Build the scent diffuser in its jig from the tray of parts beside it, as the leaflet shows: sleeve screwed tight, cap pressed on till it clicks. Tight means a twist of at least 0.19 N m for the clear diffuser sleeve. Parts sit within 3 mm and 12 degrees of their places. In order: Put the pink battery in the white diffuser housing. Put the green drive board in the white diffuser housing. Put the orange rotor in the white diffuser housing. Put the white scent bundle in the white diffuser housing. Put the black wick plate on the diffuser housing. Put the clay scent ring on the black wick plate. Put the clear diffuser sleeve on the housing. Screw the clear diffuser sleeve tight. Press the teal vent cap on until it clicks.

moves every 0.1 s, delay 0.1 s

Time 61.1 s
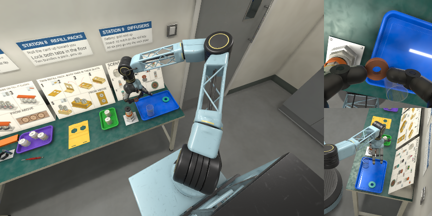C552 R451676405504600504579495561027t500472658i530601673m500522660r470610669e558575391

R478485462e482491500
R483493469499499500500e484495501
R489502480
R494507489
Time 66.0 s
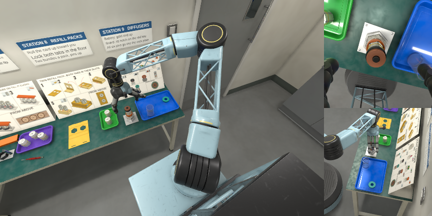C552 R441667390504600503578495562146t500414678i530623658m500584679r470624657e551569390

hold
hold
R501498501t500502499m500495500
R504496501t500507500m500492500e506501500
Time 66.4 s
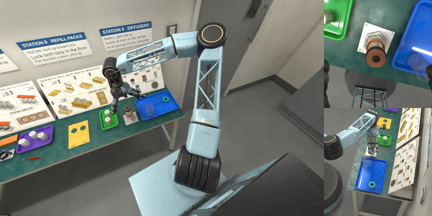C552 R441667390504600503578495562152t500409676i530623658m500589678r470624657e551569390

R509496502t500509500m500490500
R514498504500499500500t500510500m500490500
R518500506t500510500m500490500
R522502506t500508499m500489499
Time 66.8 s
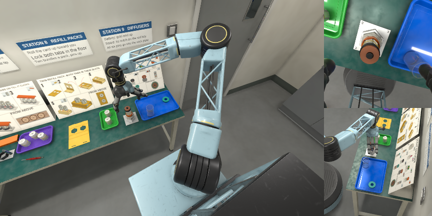C552 R446666391504600503578495563132t500420677i530623658m500576678r470624657e556570389

R528505507499499501500t500507499m500489499
R531506509t500506500m500489500
R533507510t500507500m500490500e533507492
R532508509500499500500t500508500m500489501e531507492
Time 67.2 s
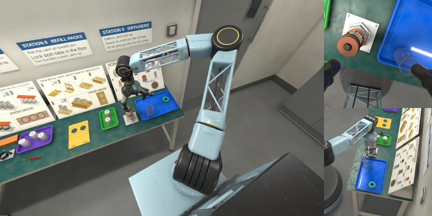C552 R458669394503600502577497564111t500428676i530623658m500562678r470624657e568571386

R532509509t500509499m500489500e530507491
R531510509500499500500t500509500m500488500e529507491
R529511508500499500500t500509500m500488500
R525512507t500509500m500489500
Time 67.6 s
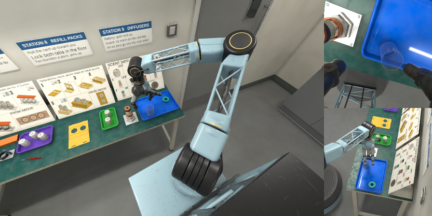C552 R469672398502600502576497565091t500436676i530623658m500550678r470624657e578574383

R520513505t500509500m500495500
R514514504t500509500m500496500
R507512503500500500500t500509500
R503509501t500510500
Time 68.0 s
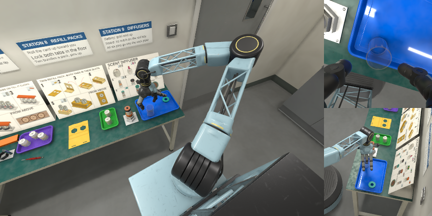C552 R477678400502600502576497565072t500447676i530623658m500542678r470624657e586577380

R501505500t500501500m500498500
Rt500503500i500499501m500493499r500498502
Rt500502500i500501498m500500499r500500499
Rt500505500m500502500
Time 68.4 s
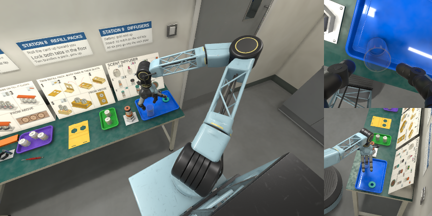C552 R477679400502600502576497565063t500452676i530622659m500538678r470623659e586578381

R500501500t500501499i500502498m500502500
R500509500t500503500i500503497m500502501r500503497
R501517499i500503497r500503497
R500520499i500503497r500503497
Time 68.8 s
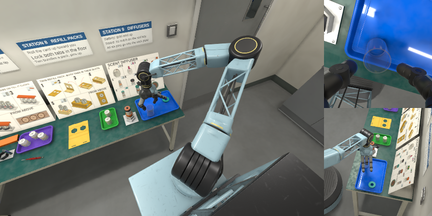C552 R477682400502600502576497565064t500454676i530620661m500541678r470620661e586578381

R500518499i500503497
R500515500t500501500i500503497r500506495e500512505
R501512500t500502500i500506495m500498500
R501507500t500505500m500495500
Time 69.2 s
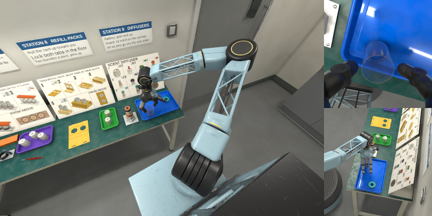C552 R478689400502600502576497565063t500456676i530618662m500542678r470622660e585583383

Rt500505500m500494500
R499501500t500505500m500494500
Rt500505500m500494500
Rt500505500m500494500
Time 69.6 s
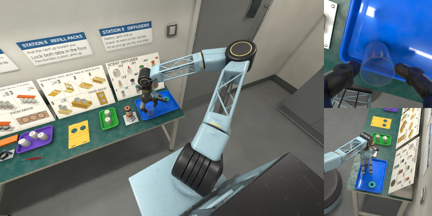C552 R478690400502600502576497565051t500461676i530624657m500535679r470624657e585584384

Rt500501500m500494500
Rt500503499m500495498
Rt500506498i500497503m500490497r500497503
R500498499t500510498i500492507m500486496r500492507
R500491499i500491508r500491508
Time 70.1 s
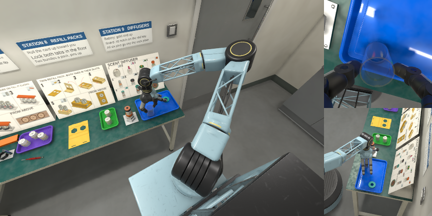C552 R478690400502600502576497565048t500462676i530624658m500533678r470624658e585584384

R500481500500499500500t500510498i500491507r500491507
R498467500500497500500i500491506r500491506
R496457499499493500500i500493505r500493505
R489452497499485500500i500492505r500492505e499485494
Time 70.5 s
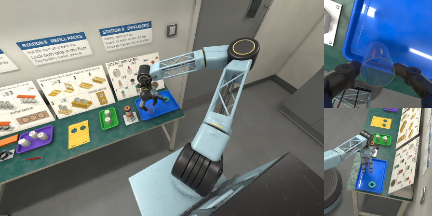C552 R477683400502600502575497567047t500463676i530613667m500533678r470613667e585579381

R483453496499476500500i500492505r500492505e495491499
R477460494499467500500e489497505
R474468493499462500500i500495503r500495503e484503510
R472476492499460500500e482509514
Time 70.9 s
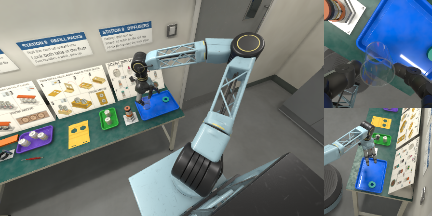C552 R471664398501600502551498586047t500463676i530604672m500533678r470604672e584574380

R473481492499461500500e480512516
R473485492500461500500
R473488492500461501500
R473491492500460501500
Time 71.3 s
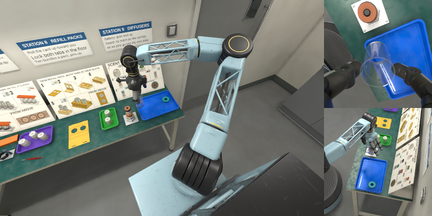C552 R459655395500600502490498599047t500463676i530601674m500533678r470601674e574580388

R473492493500461500500
R473493493500461500500
R474494492500462500500e475517514
R478498493500467501500
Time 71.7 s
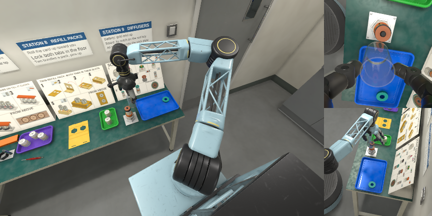C552 R449652392499600501444498583047t500463676i530601674m500533678r470601674e566584392

R482502495500474501500
R488506496501483500500
R493509497501490500500
R497507499
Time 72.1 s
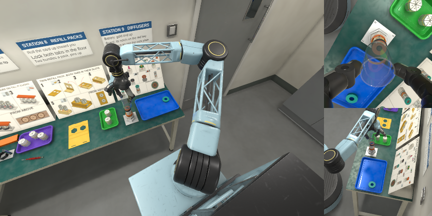C552 R442652390498600501416498555047t500463676i530601674m500533678r470601674e558589396

hold
hold
hold
R500505501
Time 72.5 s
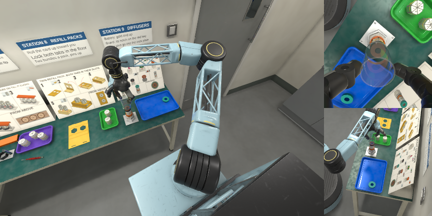C552 R441654390498600502415497552047t500463676i530601674m500533678r470601674e558590397

R500511502
R499517502
R500520501
R500520500
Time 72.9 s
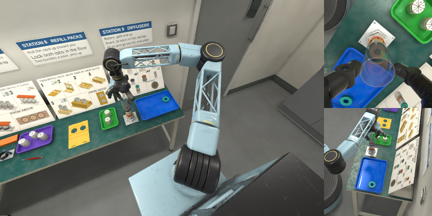C552 R441658390498600502415498552047t500463676i530601674m500533678r470601674e558592398

R500519500
R500518500
R500516500e501512503
R500510500
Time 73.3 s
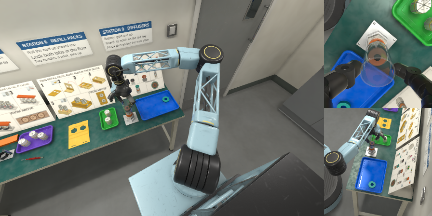C552 R441667390498600501415498552047t500463676i530601674m500533678r470601674e558597399

R500504500
hold
hold
R500500500
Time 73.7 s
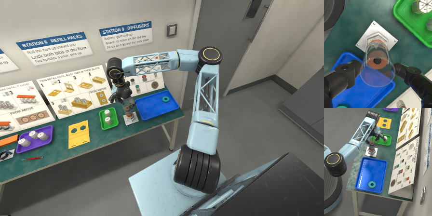C552 R441669390498600502415497552047t500463676i530601674m500533678r470601674e558598399

R500502499
R500504499499500500500
R500505499
R500506500
R500506500
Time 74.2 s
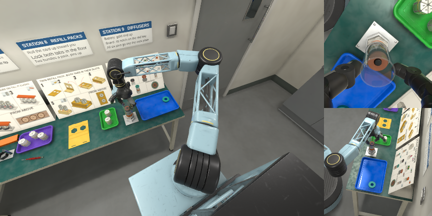C552 R441670390498600501415498552047t500463676i530601674m500533678r470601674e558599399

R500506500
R500506500
R500506500
R500506500
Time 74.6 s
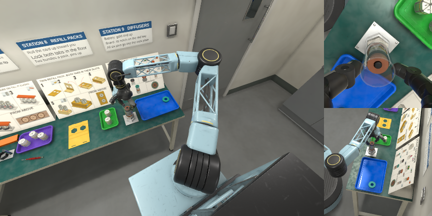C552 R441673390498600501415498552047t500463676i530601674m500533678r470601674e557601400

R500506500
R500505499
R500505499
R500506500
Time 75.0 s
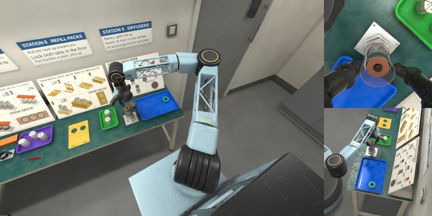C552 R441675390498600501415498552047t500463676i530601674m500533678r470601674e557602400

R500506500
hold
hold
hold
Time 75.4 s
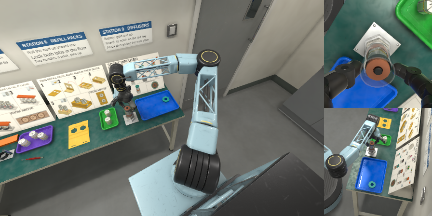C552 R441677390498600501415498552047t500463676i530601674m500533678r470601674e557603400

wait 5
R500500500500512500500t500511498m500484496
R500500500501525500500t500512497m500482495
R500500500501536500500e498488498
R500500500500540500500
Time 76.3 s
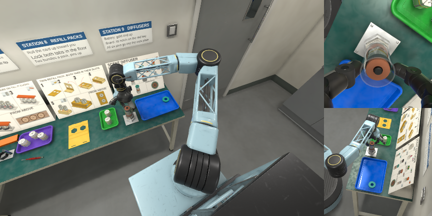C552 R441677390498600502424497565047t500463676i530601674m500533678r470601674e557600400

R500500500500542500500r500499500
R500500500500543500500e495487497
R499500499500543500500
R500500500500543500500r500497501e495490498
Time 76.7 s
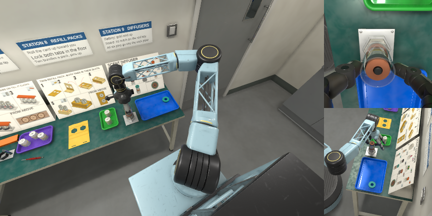C552 R441677390499600503474497596046t500463676i530601674m500533678r470600674e556595399

R499500500500543500500
R500500500500544500500r500496501
R500500500500544500500e495486496
R500500500500544500500
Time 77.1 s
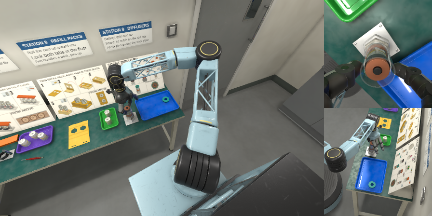C552 R441678390501600502542497591046t500463676i530601674m500533678r470596676e554588397

R500500501500544500500
R500500500500545499500e495485496
R499500500500545500500
R499500501500545500500
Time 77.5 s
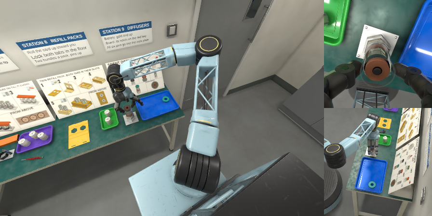C552 R441677390502600502584497555046t500463676i530601674m500533678r470595676e552583396

R500500501500545500500e496485495
R500500500500545500500
R500500500500544500500
R500500501500544500500e495484493
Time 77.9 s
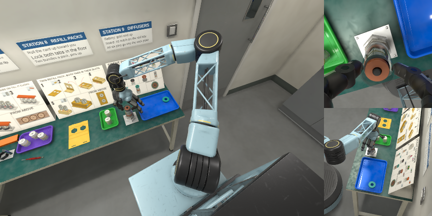C552 R441678390502600500600498494046t500463676i530601674m500533678r470595676e550577394

R500500501500546500500
R501500501500547500500e496484492
R500500500500547500500
R500500500500546500500
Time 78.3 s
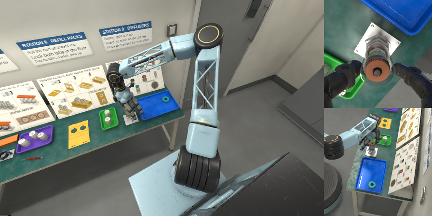C552 R440678390502600498575498434046t500463676i530601674m500533678r470595676e548570391

R500500501500546500500e494480490
R501500501500546500500
R501500501500547500500
R501500500500547500500e491478486
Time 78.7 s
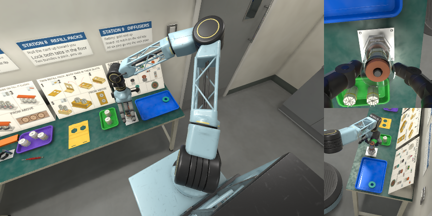C552 R441678390500600497511497401046t500463676i530601674m500533678r470595676e545559385

R500500500500546499500
R500500500500547499500e489478486
R501500500500548500500
R501500500501545500500
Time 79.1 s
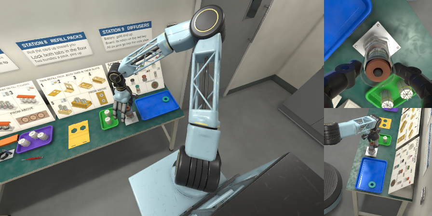C552 R440678390499600497454497411046t500463676i530601674m500533678r470595676e541552381

R501499500500538500500
R500500500500528500500t500507499m500489498e492488490
R501500500500515500500t500501500m500498500
Rt500499500m500501500
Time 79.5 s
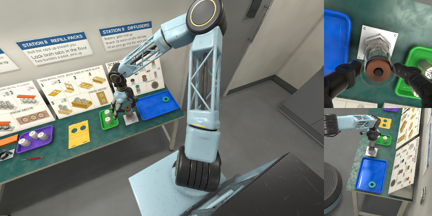C552 R441678390497600499413497451047t500463676i530601674m500534678r470595676e537544375

R500500500
Rt500499500
Rt500498500m500500499
Rt500495500i500502499m500503500r500502499
Rt500494500i500512493m500506500r500513493
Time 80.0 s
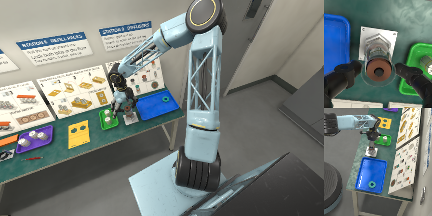C552 R441678390497600499412497452051t500461676i530601674m500536678r470595676e537544375

Rt500496500i500514491m500507500r500520489
Rm500503500r500517490
R500500500500495500500i500512490r500516489
R500500500500484500500i500512490r500511492
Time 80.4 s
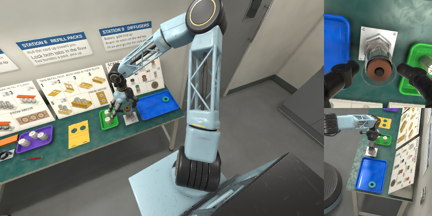C552 R441678390498600499412497452061t500457676i530612668m500542678r470612666e537544374

R500500500500472500500r500509493
R500500500500461500500i500509492
R500500500500455500500i500505496e514524518
R500500500500452500500i500505496
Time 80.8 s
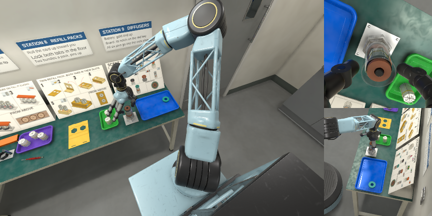C552 R441678390498600498441497419061t500457676i530622660m500541678r470624658e541551380

R500500500500452500500i500503497
R499500500500453500500i500501499
R499500500500454500500i500501499e509525514
R499501500500454500500i500503497
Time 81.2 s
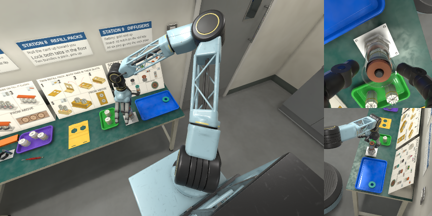C552 R441678390500600497497497400061t500457676i530623659m500541678r470624657e545558385

R500501500500454500500i500503497
R500500500500454500500
R500500499500454500500
R500501500500455501500e506521510
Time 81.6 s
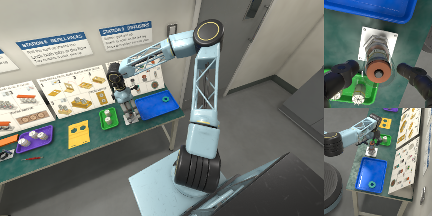C552 R441678390502600498566497425061t500457676i530623659m500541678r470624657e548569390

R499500499500455501500
R500500500500454500500
R500500499500454500500e503520508
R500500499500454500500
